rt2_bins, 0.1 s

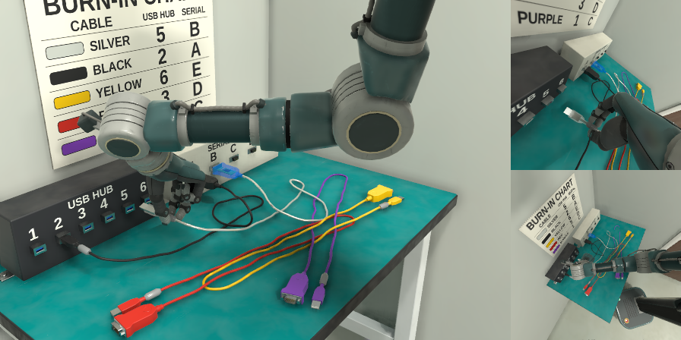R 363 -444 71, 8 -6 -99, -59 -81 0, 8, tips 14 35 124, 23 58 125, 6 58 125, -10 42 56, -22 42 51. Base. Camera 260 335 486, -5 -92 -40, -100 5 0

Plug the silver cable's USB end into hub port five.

0 133 125 125 128 127 123 255 128 128 128 128 128 128 128 128 128 128 128 128 128 128 128 128 128 128
